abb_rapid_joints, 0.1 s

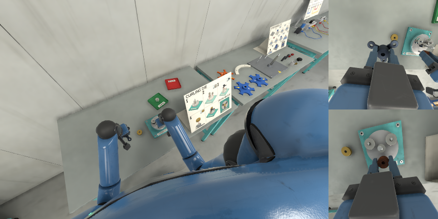R joints -9 -5 120 0 -94 0, 461 -158 93, 34 5 -94, 14 -99 0, 31. L joints -21 1 127 0 -110 29, 440 76 164, 29 -11 -95, 11 -98 15, 32. Torso joints 765. Base. Camera 97 -28 820, 52 -22 -83, -39 -92 0
T_ROB_R: MoveAbsJ [-8.8,-5.5,120.0,-0.2,-94.1,0.5], vmax, fine, tool0;
T_ROB_R: g_MoveTo 31.2;
T_ROB_L: MoveAbsJ [-21.2,1.1,127.4,0.1,-110.4,29.0], vmax, fine, tool0;
T_ROB_L: g_MoveTo 32.5;
Set_torso [765.4];
Set_base [0.0,0.0,0.0];

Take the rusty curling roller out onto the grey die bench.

T_ROB_R: MoveAbsJ [-9.1,-2.2,124.4,-0.2,-101.8,0.5], vmax, fine, tool0;
T_ROB_R: g_MoveTo 0.0;
T_ROB_L: MoveAbsJ [-21.1,1.1,127.5,0.1,-110.5,29.0], vmax, fine, tool0;
T_ROB_L: g_MoveTo 0.0;
Set_base [0.1,-0.1,0.0];
